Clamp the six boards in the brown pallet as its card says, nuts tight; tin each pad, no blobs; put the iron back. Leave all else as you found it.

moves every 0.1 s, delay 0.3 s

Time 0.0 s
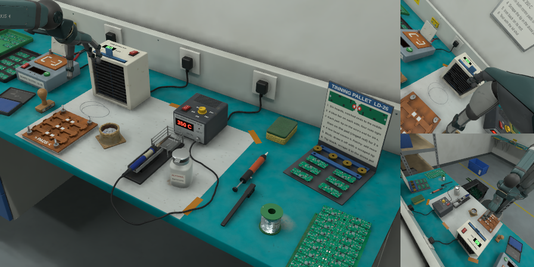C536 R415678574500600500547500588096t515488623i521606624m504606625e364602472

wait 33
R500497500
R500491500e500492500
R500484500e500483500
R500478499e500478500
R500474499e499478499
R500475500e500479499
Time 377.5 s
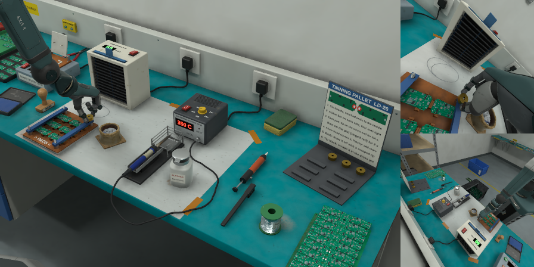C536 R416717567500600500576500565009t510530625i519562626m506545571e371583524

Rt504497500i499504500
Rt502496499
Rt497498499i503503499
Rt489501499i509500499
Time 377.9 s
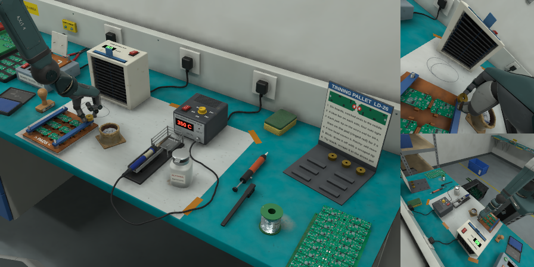C536 R416717567500600500576500565013t515527625i515565626m506545571e371583523

Rt485505500i514496500
Rt486507500i513493500
Rt493508500i506492500
Rt502509500i499491499
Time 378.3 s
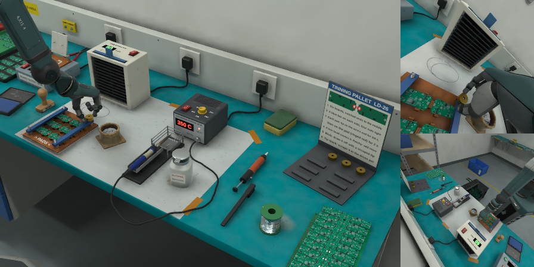C536 R416717567500600500576500565014t507527624i524566626m506545571e371583523

Rt507510500i494490498
Rt509507500
Rt508505500
Rt509505499i496493497
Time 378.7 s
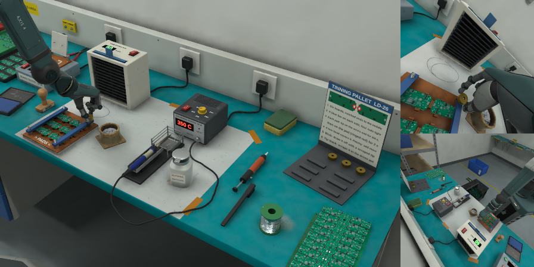C536 R416717567500600500576500565002t501535625i529558626m506545571e371583524

Rt510505499i495494497
Rt511505498i494494497
Rt512506498i493494497
Rt512506498i493493497
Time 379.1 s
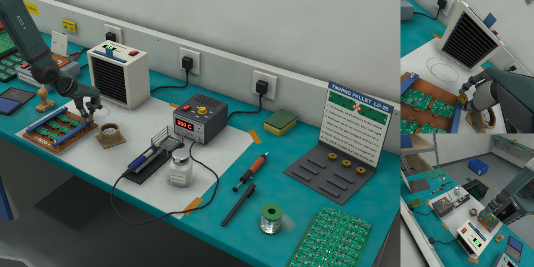C536 R416717567500600500576500565004t503533625i527559626m506545571e371583524

Rt511508498i494492497
Rt509509497
Rt504500500i497500500
Rt503497500i499503500
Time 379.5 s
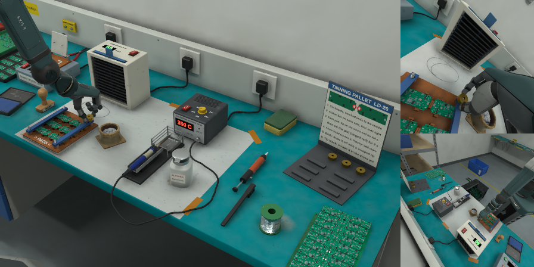C536 R416717567500600500576500565009t512530625i518563626m506545571e371583524

Rt502496500i499504500
Rt499497500i501503500
Rt492499500i507501500
Rt486503500i512497500
